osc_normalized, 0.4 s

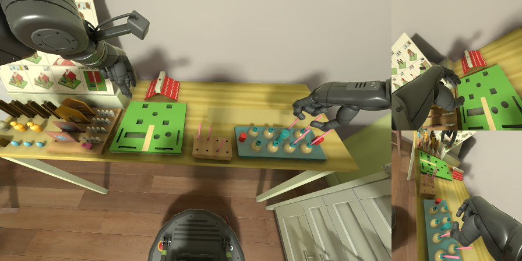R 394 -276 949, 6 8 -99, 64 76 10, 5, tips 18 32 106, 18 62 108, 7 43 72, -10 41 63, -21 39 56. L 479 195 984, 0 0 -100, -98 -21 0, 32, tips 15 -23 124, 24 -70 125, 7 -70 125, -10 -40 66, -21 -39 59. Base. Camera 164 1 1236, 57 2 -82, 2 -100 -1

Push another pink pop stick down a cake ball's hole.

[0.033, 0.580, -0.019, 0.027, -0.037, -0.015, 0.88, 0.000, 0.000, 0.000, 0.000, 0.000, 0.000, 0.000, 0.000, 0.015, 0.001, 0.001, 0.010, -0.003, -0.002, 0.018, 0.003, 0.003, -0.002, 0.000, 0.000, 0.000, 0.34, 0.000, 0.000, 0.000, 0.000, 0.000, 0.000, 0.000, 0.000, 0.000, 0.000, 0.000, 0.000, 0.000, 0.000, 0.000, 0.000, 0.000, 0.000]
